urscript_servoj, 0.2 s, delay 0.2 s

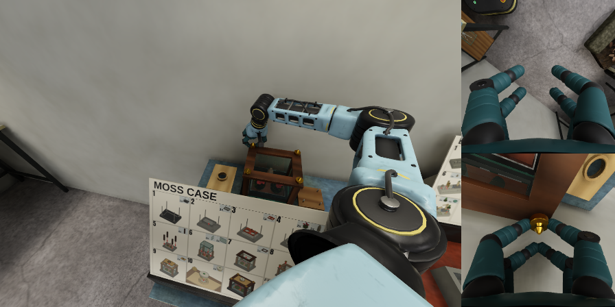R joints 77 79 -87 94 71 -67 -39, 511 -494 208, 29 -18 -94, 54 84 0, 18, tips 19 -16 130, 19 19 131, -19 5 126, -19 -5 126. L joints 123 76 -121 103 -83 89 109, 444 392 297, 1 0 -100, 10 100 0, 36, tips 19 26 131, 19 -26 131, -19 -26 131, -19 26 131. Torso joints 794. Base. Head -39 44. Camera 117 -52 698, 56 -45 -70, -62 -78 0
servoj([1.3458, 1.3855, -1.5130, 1.6352, 1.2425, -1.1759, -0.6737]) # right
rq_move(213) # right
set_thumb([0.019, -0.016, 0.130]) # right
set_index([0.019, 0.019, 0.131]) # right
set_middle([-0.019, 0.005, 0.126]) # right
set_ring([-0.019, -0.005, 0.126]) # right
servoj([2.1488, 1.3298, -2.1165, 1.8045, -1.4417, 1.5517, 1.9105]) # left
rq_move(174) # left
set_thumb([0.019, 0.026, 0.131]) # left
set_index([0.019, -0.026, 0.131]) # left
set_middle([-0.019, -0.026, 0.131]) # left
set_ring([-0.019, 0.026, 0.131]) # left
set_torso([0.794])
set_base([0.000, 0.000, 0.0000])
set_head([-0.6746, 0.7691])

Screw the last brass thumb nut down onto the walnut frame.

servoj([1.4069, 1.1960, -1.5576, 1.4722, 1.1816, -1.5075, 0.2700]) # right
rq_move(248) # right
set_thumb([0.019, 0.010, 0.117]) # right
set_index([0.019, -0.019, 0.108]) # right
set_middle([-0.019, -0.018, 0.111]) # right
set_ring([-0.019, 0.018, 0.111]) # right
servoj([2.1468, 1.3279, -2.1174, 1.8024, -1.4413, 1.5493, 1.9099]) # left
set_ring([-0.019, 0.025, 0.131]) # left
set_base([0.000, 0.000, 0.0003])
